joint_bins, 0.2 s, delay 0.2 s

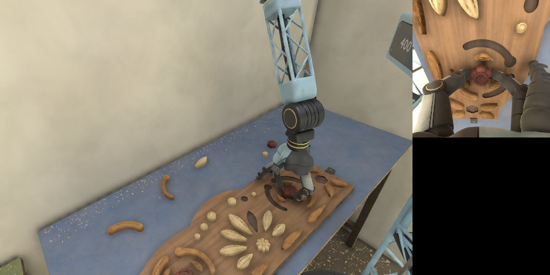R joints 49 79 6 132 11 -30 -14, 281 -192 48, -2 2 -100, 74 -68 -2, 46, tips 0 -35 176, 30 105 171, 0 33 178, -30 105 171. Torso joints 850. Base. Camera 404 424 661, 19 -80 -56, -98 -21 -4

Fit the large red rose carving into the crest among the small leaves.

128 128 128 128 128 128 128 80 128 126 128 128 128 128 128 130 128 128 128 128 128 128 128 128
